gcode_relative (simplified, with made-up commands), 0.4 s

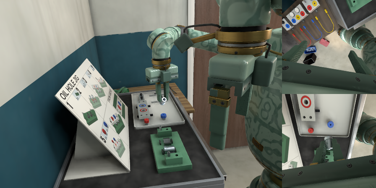R 466 -135 1080, 0 0 -100, -97 -25 0, 18. L 418 272 1204, 1 0 -100, -71 -70 0, 110. Base. Camera 577 545 1388, -4 -92 -39, -99 8 -9

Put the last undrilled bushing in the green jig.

T1 G91 G1 X1.2 Y31.6 Z6.0 A-8.0 B-2.5 C14.0 S9.6
